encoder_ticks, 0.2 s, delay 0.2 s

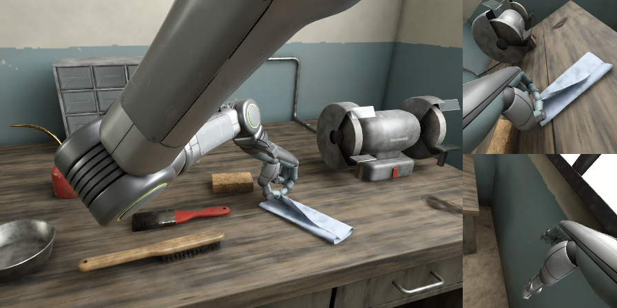R joints 14 53 121 45 -88 28, 567 -451 273, 0 0 -100, 100 0 0, 114, tips 18 -13 147, 25 124 148, 5 125 149, -15 125 145, -33 123 122. L joints -5 43 96 60 -57 -29, 490 497 23, 0 0 -100, -89 45 0, 0, tips 21 -49 127, 22 -64 128, 8 -53 74, -12 -51 67, -26 -49 61. Torso joints 883. Camera -170 280 435, 81 43 -40, 47 -88 1
2210,2649,3424,2562,1050,2366,114,18,-13,147,25,124,148,5,125,149,-15,125,145,-33,123,122,1993,2535,3142,2727,1403,1717,0,21,-49,127,22,-64,128,8,-53,74,-12,-51,67,-26,-49,61,883

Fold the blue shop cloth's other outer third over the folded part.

2210,2649,3424,2561,1050,2366,114,18,-13,147,25,124,148,5,125,149,-15,125,145,-33,123,122,1979,2533,3126,2739,1421,1690,0,24,-67,116,27,-47,117,8,-53,75,-12,-51,66,-25,-49,61,883
